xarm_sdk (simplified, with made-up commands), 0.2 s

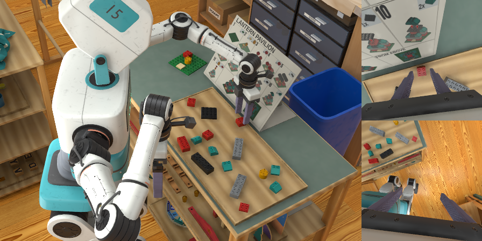R 240 -260 1063, 0 0 -100, 0 -100 0, 128. L 568 245 802, 0 0 -100, 37 -93 0, 55. Base. Camera 251 -1136 2146, 4 71 -70, 100 -2 3
right.set_servo_cartesian([239.5, -260.0, 1062.8, -180.0, 0.0, 0.0])
right.set_gripper_position(850)
left.set_servo_cartesian([567.8, 245.5, 802.4, 179.8, -0.2, 21.7])
left.set_gripper_position(367)
base.move(0.0, 0.0, 0.0)

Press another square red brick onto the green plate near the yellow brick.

right.set_servo_cartesian([239.6, -259.9, 1062.9, -180.0, 0.0, 0.0])
left.set_servo_cartesian([568.1, 246.1, 802.3, 179.8, -0.2, 21.7])
